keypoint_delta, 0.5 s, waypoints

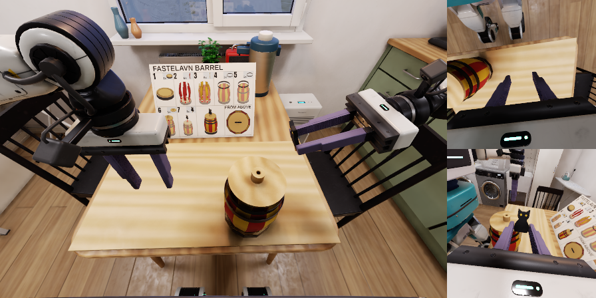R 165 263 257, -92 39 -3, -3 -1 100, 41. L -155 323 189, 0 100 -1, -100 0 -3, 60. Base. Head 0 49. Camera 539, 0 75 66, 100 0 0

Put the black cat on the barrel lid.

R450525455481432540483433462 L500500500 B500500500 E499500
